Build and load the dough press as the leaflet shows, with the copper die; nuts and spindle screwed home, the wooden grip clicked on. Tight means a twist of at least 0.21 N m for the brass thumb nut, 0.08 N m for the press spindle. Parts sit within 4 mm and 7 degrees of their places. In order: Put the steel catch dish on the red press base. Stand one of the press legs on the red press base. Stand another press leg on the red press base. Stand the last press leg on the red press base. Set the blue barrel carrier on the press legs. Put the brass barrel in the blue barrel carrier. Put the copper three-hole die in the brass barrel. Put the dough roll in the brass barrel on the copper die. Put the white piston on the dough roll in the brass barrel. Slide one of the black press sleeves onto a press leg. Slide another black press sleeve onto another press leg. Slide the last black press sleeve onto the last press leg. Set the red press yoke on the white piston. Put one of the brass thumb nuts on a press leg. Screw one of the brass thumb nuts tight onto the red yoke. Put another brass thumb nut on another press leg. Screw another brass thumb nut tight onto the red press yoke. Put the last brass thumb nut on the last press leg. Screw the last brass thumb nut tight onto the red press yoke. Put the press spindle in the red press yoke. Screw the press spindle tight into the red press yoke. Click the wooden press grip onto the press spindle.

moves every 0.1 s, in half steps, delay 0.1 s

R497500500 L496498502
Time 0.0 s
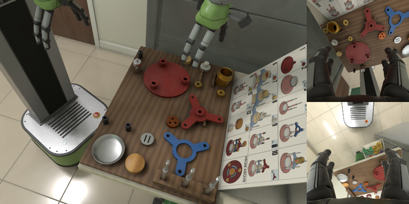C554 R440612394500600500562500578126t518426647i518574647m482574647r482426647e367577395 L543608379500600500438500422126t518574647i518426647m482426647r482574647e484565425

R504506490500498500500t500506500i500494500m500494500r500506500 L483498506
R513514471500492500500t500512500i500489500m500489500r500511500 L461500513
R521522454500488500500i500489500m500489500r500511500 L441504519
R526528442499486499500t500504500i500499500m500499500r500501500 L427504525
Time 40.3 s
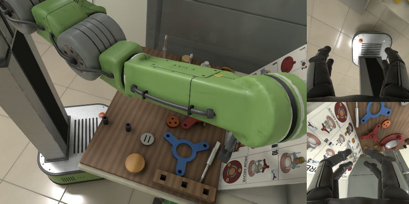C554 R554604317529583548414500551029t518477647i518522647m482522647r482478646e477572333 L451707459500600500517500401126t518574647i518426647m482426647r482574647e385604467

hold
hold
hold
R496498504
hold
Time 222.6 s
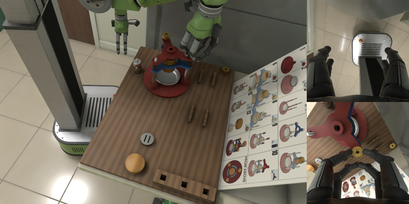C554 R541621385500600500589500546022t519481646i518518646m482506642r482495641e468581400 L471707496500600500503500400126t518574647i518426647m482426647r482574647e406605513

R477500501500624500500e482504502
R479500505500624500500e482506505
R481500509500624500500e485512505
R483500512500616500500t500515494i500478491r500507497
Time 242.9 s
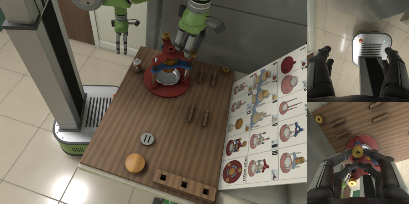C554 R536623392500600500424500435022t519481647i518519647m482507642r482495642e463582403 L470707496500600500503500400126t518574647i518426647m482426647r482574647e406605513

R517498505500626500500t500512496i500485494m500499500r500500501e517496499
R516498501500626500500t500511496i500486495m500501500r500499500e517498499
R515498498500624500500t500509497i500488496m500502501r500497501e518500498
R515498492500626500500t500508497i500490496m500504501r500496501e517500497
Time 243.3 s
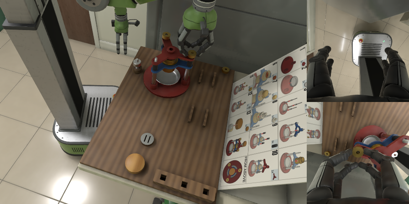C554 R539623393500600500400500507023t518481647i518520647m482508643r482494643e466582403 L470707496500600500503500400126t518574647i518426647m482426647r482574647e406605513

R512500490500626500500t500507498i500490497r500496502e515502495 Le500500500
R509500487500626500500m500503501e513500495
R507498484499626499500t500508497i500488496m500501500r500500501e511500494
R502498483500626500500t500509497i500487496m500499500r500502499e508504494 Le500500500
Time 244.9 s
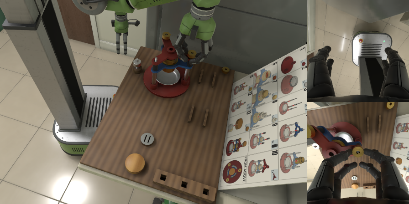C554 R536623385500600500587500451023t519481647i518520647m482510643r482491643e464583401 L471707496500600500503500400126t518574647i518426647m482426647r482574647e407604513

R493498504500550500500t500510496i499487495m500501500r500499500
R499498501500514500500t500508497i499489496m500503501r500497501
Rt500507498i499491497m500505502r500496502
Ri499491497m500504501
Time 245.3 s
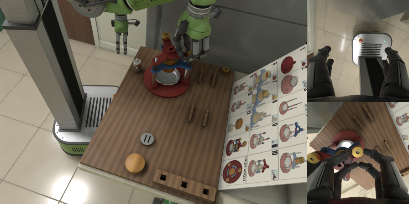C554 R535623386500600500557500418023t519481647i518520647m482509643r482492643e463585401 L470707496500600500503500400126t518574647i518426647m482426647r482574647e406605513

R499500499500496500500t500504499i499495499m500501500r500499500
R499500499500490500500t500501500i500499500m500497499r500502499
R500498497500476500500t500499500i500501500m500498499r500501499
R503500494500456500500t500498499i500502499m500500499r500500499
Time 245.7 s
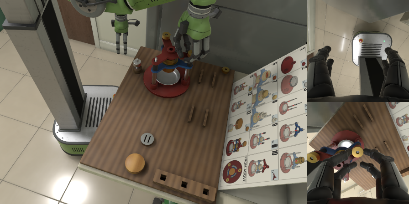C554 R535623386500600500559500420024t519480648i518520647m482512644r482490644e464585401 L470707496500600500503500400126t518574647i518426647m482426647r482574647e406605513

R507500493500430500500i500502500m500502500r500498500
R512500492500404500500t500497500i500503500m500503500r500497500
R515498495500386500500t500496500i500504500m500509502r500491502
R517498497500380500500t500498500i500502500m500510503r500489503
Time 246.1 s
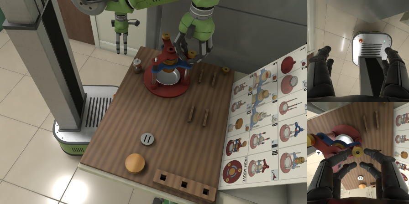C554 R537623385500600500590500456029t519478647i518523647m482512643r482489643e465583401 L470707496500600500503500400126t518574647i518426647m482426647r482574647e406605513

R516498501500378500500m500509503r500490503
R514498505500378500500m500506502r500493502e508472500
R513498509501378499500e506470503 Le501498499
R513498512501380499500m500502500e507482501
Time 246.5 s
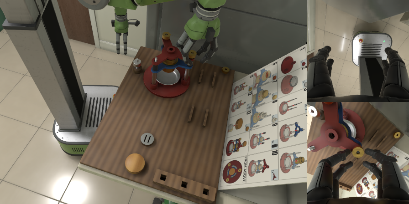C554 R540623385499600500592501540033t519476647i518525647m482522646r482479646e467578400 L470707496500600500503500400126t518574647i518426647m482426647r482574647e406604513

R509500514500378500500e506496503 L497500500
R506496517499378499500r500499500e504498504
R502500518500378500500e500500506
R499500518501380499500e497502506
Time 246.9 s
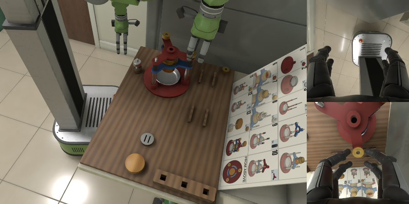C554 R543623388500600500518500598033t519476647i518525647m482524647r482477647e469575401 L471706496500600500503500400126t518574647i518426647m482426647r482574647e406605513

R494498519501378499500e495502506
R489498517500378500500e490504505
R486498515500378500500e490506505
R485498510500380500500e487506505
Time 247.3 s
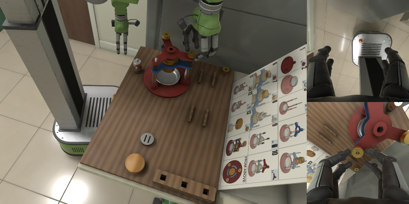C554 R542623391500600500445500583033t519476647i518525647m482524647r482476647e467576402 L471707496500600500503500400126t518574647i518426647m482426647r482574647e406605513

R481498509500378500500e486506503
R480498506500378500500e485506502
R480500501500378500500e485508502 Le500500500
R481500496500378500500e486504501
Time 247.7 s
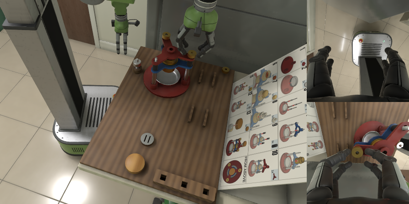C554 R539623393500600500401500511033t519476647i518525647m482524647r482476647e464577403 L470707496500600500503500400126t518574647i518426647m482426647r482574647e406605513

R481500494500378500500e486502501
R483498489500378500500e487504499
R487500491501404501500e491502497
R493498496500450500500e497498500
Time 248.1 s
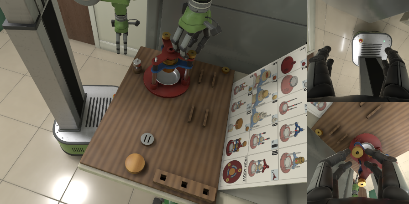C554 R535623392500600500427500431033t519476647i518525647m482524647r482476647e461578403 L470707496500600500503500400126t518574647i518426647m482426647r482574647e406605513

R497500497500486500500
R499500499
hold
R499498501t500506500i500493500m500495500r500506500
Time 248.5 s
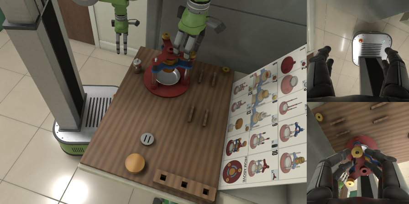C554 R535623391500600500444500417033t519476647i518525647m482524647r482476647e461578403 L470707496500600500503500400126t518574647i518426647m482426647r482574647e406605513

Rt500512500i500488500m500489500r500511500
R499498501500502500500t500507498i500489497m500490497r500510497
Rt500516493i500477489m500478490r500522490
R499500499500504500500t500525486i500463478m500469481r500531481
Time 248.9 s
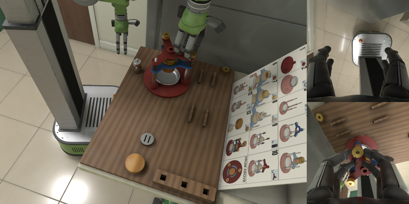C554 R535623392500600500444500417024t519480648i518520648m482516646r482484646e461578403 L470707496500600500503500400126t518574647i518426647m482426647r482574647e406605513

R500498500500506500500t500528485i500462477m500471482r500529482
R500496503500522500500t500530485i500460477m500475486r500524486
R503496506500546500500m500476486
R507496507499576499500
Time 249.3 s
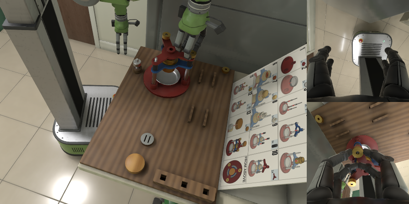C554 R535623392499600500438500421021t519481646i518518646m482505640r482495640e461578403 L471707496500600500503500400126t518574647i518426647m482426647r482574647e406605513

R512498508499602499500
R514498505499616499500
R516496504500622500500e521508498
R517496499500622500500e518498498
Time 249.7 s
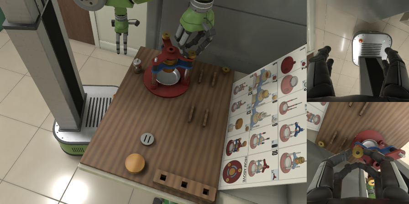C554 R538623393500600500403500476021t519482646i518519646m482505641r482495641e464582403 L470707496500600500503500400126t518574647i518426647m482426647r482574647e406605513

R515498495500622500500e518496498
R514498491499622499500e517502497
R511496488499624499500e515504495 Le497502500
R508496486500624500500e513500495
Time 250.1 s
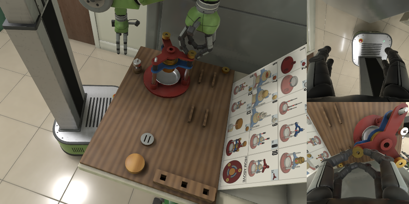C554 R541623392500600500419500559021t519482646i518519646m482505641r482495641e468582402 L471707496500600500503500400126t518574647i518426647m482426647r482574647e406605513

R505498483500624500500e511500494 Le501496499
R501498482500622500500e506500497
R498496482500622500500e501500496
R494496483500622500500e497498497
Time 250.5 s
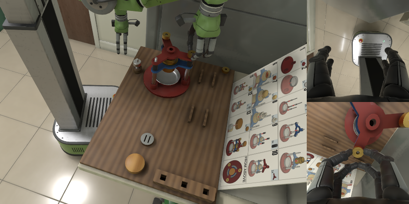C554 R543623389500600501505499600021t519482646i518519646m482505641r482495641e470582401 L471707496500600500503500400126t518574647i518426647m482426647r482574647e406605513

R490498485499624501500e496498496
R485498486499624501500e491498497
R484496488500622500500e489500500
R483496492500614500500e487502499
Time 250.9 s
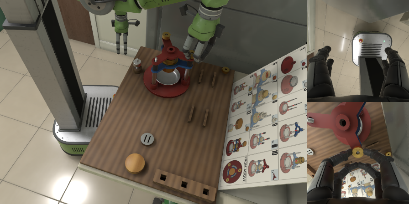C554 R542623386500600500574500568021t519482646i518519646m482505641r482495641e469582400 L471707496500600500503500400126t518574647i518426647m482426647r482574647e406604513

R484498493500600500500e489502500
R487498496500582500500t500526487i500462479m500479488r500522487e490500502
R489496498500564500500t500520492i500470487m500487494r500514494e493500502
R490496499500542500500t500519492i500472487m500488494r500513494e496498502
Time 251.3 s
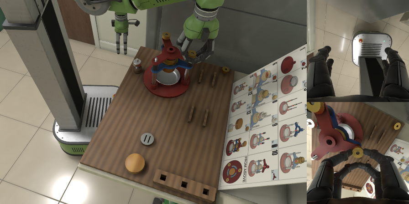C554 R539623385500600500600500503021t518482646i518519646m482505641r482495641e467583400 L471707496500600500503500400126t518574647i518426647m482426647r482574647e406604513

Rt501522490i500467484m500484491r500516491
R497498500t501525488i500464480m500480488r500520488
Rt501528486i500461477m500477485r500523485
R497498500500502500500t501529485i500459476m500475484r500525484
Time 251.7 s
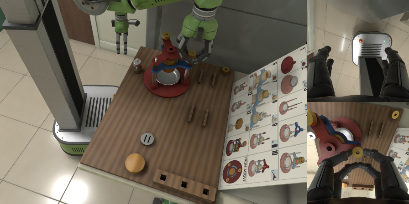C554 R538623385500600500599500484021t518482646i518519646m482505642r482495642e466583400 L471707496500600500503500400126t518574647i518426647m482426647r482574647e407604513

hold
Ri499459476
R494498500500526500500
R487496505500570500500e494504500
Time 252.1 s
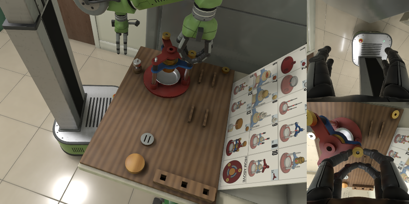C554 R538623385500600500599500484021t518482646i518519646m482505641r482495641e466583400 L471707496500600500503500400126t518574647i518426647m482426647r482574647e407604513

R487496505500578500500e492504500
R492498503500546500500e497502500
Re501500499
R497498500500504500500
